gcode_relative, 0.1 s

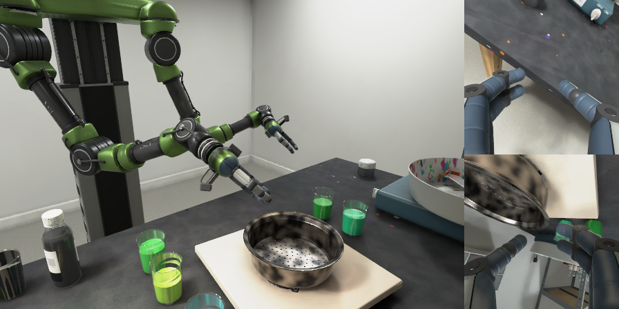R 721 159 140, 61 49 -62, -77 53 -34, 38, tips 0 -28 146, 12 27 147, -12 27 147. L 383 644 79, 78 15 -61, 41 -86 32, 42, tips 0 30 146, 12 -29 147, -12 -29 147. Camera 1153 -252 436, -76 57 -31, 60 80 -1

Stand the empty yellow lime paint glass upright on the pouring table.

T1 G91 G1 X-2.4 Y-3.9 Z3.4 A3.5 B0.8 C-0.8 S38.1
T2 G91 G1 X0.0 Y0.0 Z0.0 A0.0 B0.0 C0.0 S42.8
